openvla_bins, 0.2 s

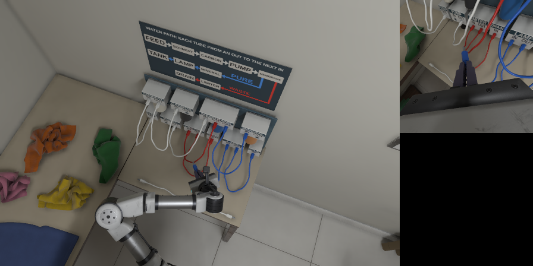R -9 170 1360, -27 -34 90, 93 -33 15, 4. Base. Camera 1535, -1 -40 -91

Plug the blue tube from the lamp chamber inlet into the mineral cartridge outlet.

160 124 109 130 138 151 1 128 128 128
